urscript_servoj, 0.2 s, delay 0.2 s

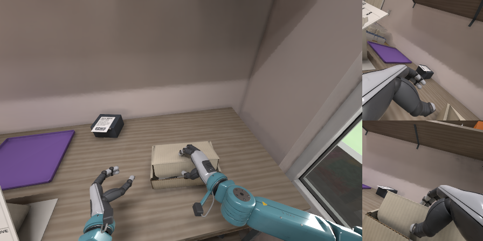R joints 28 38 -63 121 -32 -44 95, 465 -38 118, 49 52 -70, 81 3 59, 52, tips 15 13 124, 21 79 125, 4 81 126. L joints -4 33 -44 132 -55 -66 152, 423 161 136, 83 -48 -28, -50 -87 0, 50, tips 15 -14 124, 21 -80 125, 4 -79 126. Torso joints 318. Base. Head -4 40. Camera 149 -6 583, 76 -6 -64, -7 -100 0
servoj([0.4949, 0.6651, -1.1023, 2.1174, -0.5508, -0.7751, 1.6534]) # right
rq_move(118) # right
set_thumb([0.015, 0.013, 0.124]) # right
set_index([0.021, 0.079, 0.125]) # right
set_middle([0.004, 0.081, 0.126]) # right
servoj([-0.0616, 0.5747, -0.7654, 2.3043, -0.9636, -1.1511, 2.6577]) # left
rq_move(123) # left
set_thumb([0.015, -0.014, 0.124]) # left
set_index([0.021, -0.080, 0.125]) # left
set_middle([0.004, -0.079, 0.126]) # left
set_torso([0.318])
set_base([0.000, 0.000, 0.0000])
set_head([-0.0746, 0.6972])

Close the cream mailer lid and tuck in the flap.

servoj([0.5703, 0.6854, -1.1236, 2.1566, -0.3290, -0.8503, 1.5923]) # right
rq_move(161) # right
set_thumb([0.014, 0.016, 0.124]) # right
set_middle([0.004, 0.073, 0.124]) # right
rq_move(122) # left
set_base([0.000, 0.000, -0.0004])
